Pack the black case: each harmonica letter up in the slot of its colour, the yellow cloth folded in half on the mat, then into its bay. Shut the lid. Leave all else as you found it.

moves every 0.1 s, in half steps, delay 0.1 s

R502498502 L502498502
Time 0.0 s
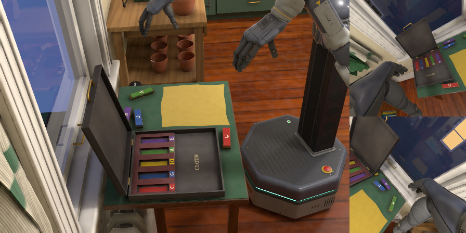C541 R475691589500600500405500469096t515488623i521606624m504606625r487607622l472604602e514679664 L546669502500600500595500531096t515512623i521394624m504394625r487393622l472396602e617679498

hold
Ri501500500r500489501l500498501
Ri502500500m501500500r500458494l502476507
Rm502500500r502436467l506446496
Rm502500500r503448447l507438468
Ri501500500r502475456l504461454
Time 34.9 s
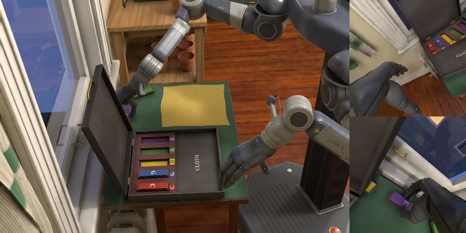C541 R437763560500600500400500505026t515526624i524567625m506567626r490541566l478539559e505684620 L533718439500600500599500515096t515512623i521394624m504394625r487393622l472396602e621706415

Rt500499500i500494500m500500499
R502500500t500505498i500498499m500497498
Rt500511497i499497498m500494497r500500498l501500498
Rt501517496i499495498m500492498r500500497
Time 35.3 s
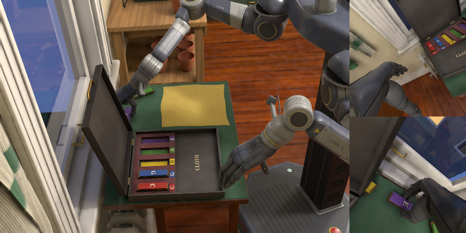C541 R437763560500600500400500505023t515525625i524563626m506564625r490541566l478539559e505683620 L533718439500600500599500515096t515512623i521394624m504394625r487393622l472396602e621706415

R502494500i499494498l501501497
R500468500m500493498r500500497
R502440500t501513496m500492496r500500497l501501498
R515432494500492500500l500500498e511462511
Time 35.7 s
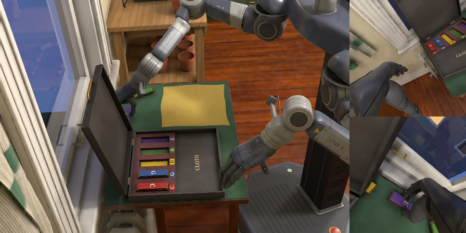C541 R437760559500600500400500505021t515528624i524564625m506564626r490541563l479540556e506682620 L533718439500600500599500515096t515512623i521394624m504394625r487393622l472396602e621706415

R528442485500480500500r500500497l500500498e514464516
R534464480500472500500e514478518
R539486476500466500500t501514496m499493497r500501497l500501498e512490517
R541496472498462500500
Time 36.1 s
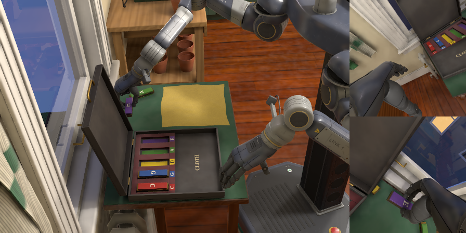C541 R442749557500600500400500492021t515528624i524564625m507563625r490541559l479540554e509675624 L533718439500600500599500515096t515512623i521394624m504394625r487393622l472396602e621706415

R543498473498462500500
R545500473500462500500r500501498l500501498
R545500473500462500500
R545498473500462500500e507502511
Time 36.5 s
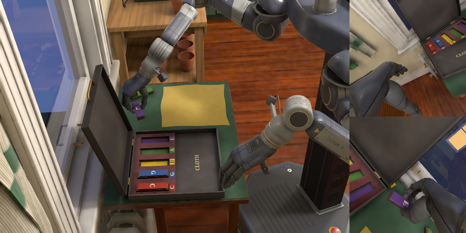C541 R451748550500600500407500464021t515528624i524564625m506563625r490542557l478541552e511676628 L533718439500600500599500515096t515512623i521394624m504394625r487393622l472396602e621706415

R543498473500462500500e504500504
R540498470500462500500e502506504
R534498468498462500500e496514498
R525500471498462498500e494520497
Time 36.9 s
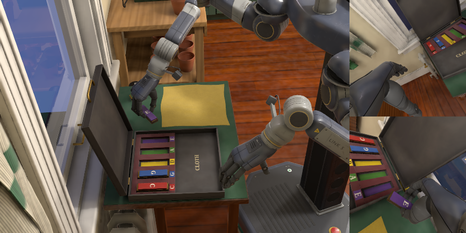C541 R460748544500600500421500439021t515528624i524564625m506563625r490542556l478542551e512676629 L533718439500600500599500515096t515512623i521394624m504394625r487393622l472396602e621706415

R517500474500462500500e493524495
R511498475500462500500e491528493
R509498475500462500500e487534486
R507498475500462500500e487538486
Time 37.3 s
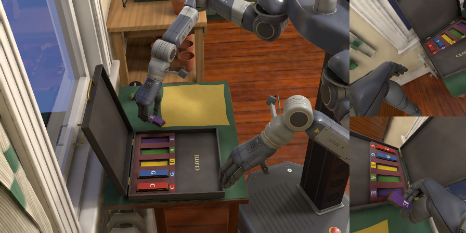C541 R464748537500600500441500419021t515528624i524564625m506563625r490542556l478542551e511681629 L533718439500600500599500515096t515512623i521394624m504394625r487393622l472396602e621706415

R507500475500462500500e484536478
R505500474500462500500e485534476
R505500472498462500500e485534474
R503498476498462502500
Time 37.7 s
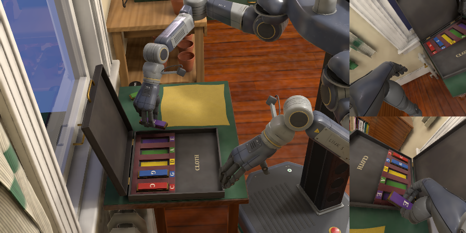C541 R465749531501600500467500406021t515528624i524564625m506563625r490542556l478542551e508688625 L533718439500600500599500515096t515512623i521394624m504394625r487393622l472396602e621706415

R504502480500462502500
R504506480500466500500
R504510480500474500500
R504524486500486500500
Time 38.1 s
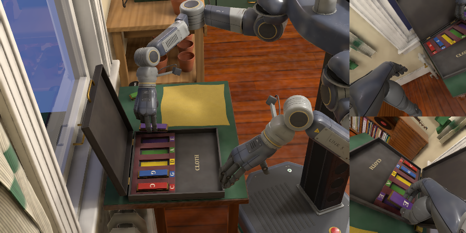C541 R465749526500600499494499400021t515528624i524564625m506563625r490542556l478542551e505695618 L533718439500600500599500515096t515512623i521394624m504394625r487393622l472396602e621706415

R503532492e496516485
R502524498
hold
hold
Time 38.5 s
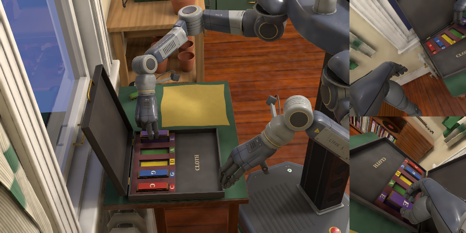C541 R466755524501600500501500400021t515528624i524564625m506563625r490542556l478542551e504698615 L533718439500600500599500515096t515512623i521394624m504394625r487393622l472396602e621706415

hold
R500510502500498500500
R500520504
R500520502
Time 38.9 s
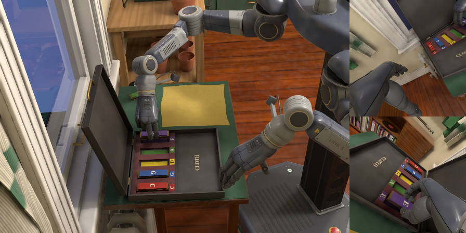C541 R466756524501600500501500400021t515528624i524564625m506563625r490542556l478542551e504699615 L533718439500600500599500515096t515512623i521394624m504394625r487393622l472396602e621706415

R500514502
R502512502
R502512502
hold
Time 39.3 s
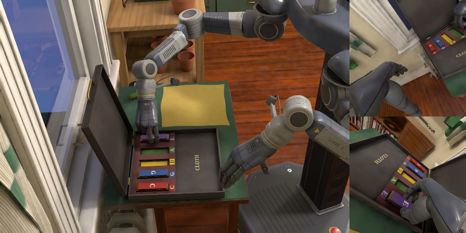C541 R465760524501600500501500400021t515528624i524564625m506563625r490542556l478542551e504701615 L533718439500600500599500515096t515512623i521394624m504394625r487393622l472396602e621706415

hold
hold
Rt501507499i500497500m500496499
Rt500500501i500499500m500499500
Rt500498500i500501500m500501500
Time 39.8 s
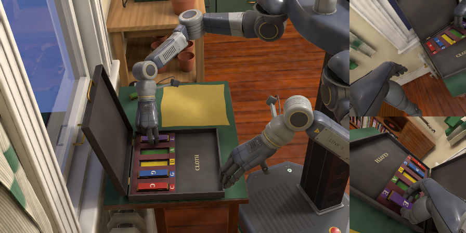C541 R465761524501600500501500400021t515528624i524564625m506563625r490542556l478542551e504702615 L533718439500600500599500515096t515512623i521394624m504394625r487393622l472396602e621706415

Rt500497500i500503500m500503500
Rt500497499i500504499m500504499
Ri500503500m500503500
hold
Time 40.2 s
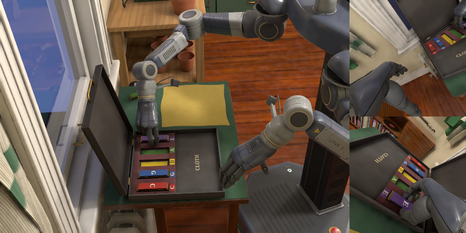C541 R465761524501600500501500400026t515525624i524567625m506566625r490542556l478542551e504702615 L533718439500600500599500515096t515512623i521394624m504394625r487393622l472396602e621706415

R502500500i500501500m500502500r500500501l500500501
R502484502
R500456502e496472502
R495442524500496502500r500499502l501498502
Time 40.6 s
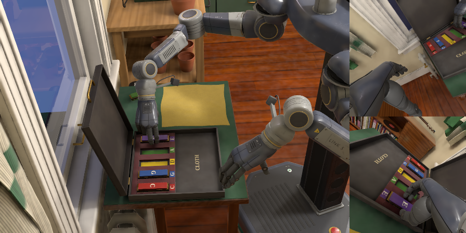C541 R465758524501600500501500400030t515524624i524568625m506569625r490542557l478542552e504701615 L533718439500600500599500515096t515512623i521394624m504394625r487393622l472396602e621706415

R489450559500488500500i500501500r500499504l500499503
R482468587500484500500l501498505e516494536
R477488600500482500500e518498536
R476498602500482500500r500499505l501499504
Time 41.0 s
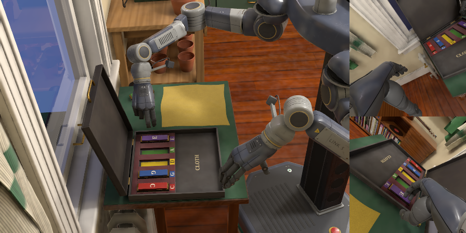C541 R462749538500600500510500401031t515523624i524569625m506569625r490541561l478540556e506697621 L533717439500600500599500515096t515512623i521394624m504394625r487393622l472396602e621706415

R478500602500482498500
R478498602500482500500r500500504e514502522
R478500602502482500500l500500501e507496513
R476500602502480500500e505494507
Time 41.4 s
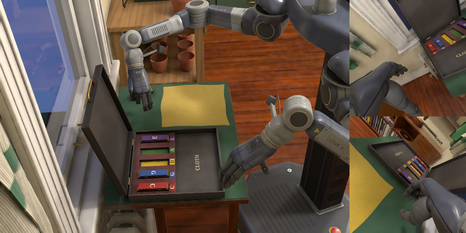C541 R457749561500600499524499403031t515523624i524569625m506569625r490540565l479539559e510698628 L533718439500600500599500515096t515512623i521394624m504394625r487393622l472396602e621706415

R476498602500480500500e500496500
R477498600500482500500e493492493
R479500596502484500500e491488489
R483500581502486500500
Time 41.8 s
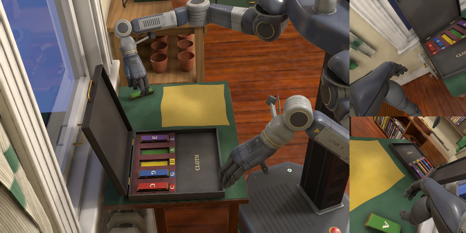C541 R452750583500600499537499407031t515523624i524569625m506569625r490541566l479539559e511697629 L533718440500600500599500515096t515512623i521394624m504394625r487393622l472396602e621706415

R489498557502488500500
R494498532
R499498512
hold
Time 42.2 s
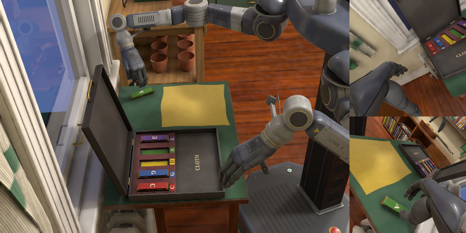C541 R449750594500600500543500410031t515523624i524569625m506569625r490541566l479539559e509696626 L533718440500600500599500515096t515512623i521394624m504394625r487393622l472396602e621706415

hold
R502522500t500497501i500503501m500504501
R502544500
R502550500i500503500m500503500
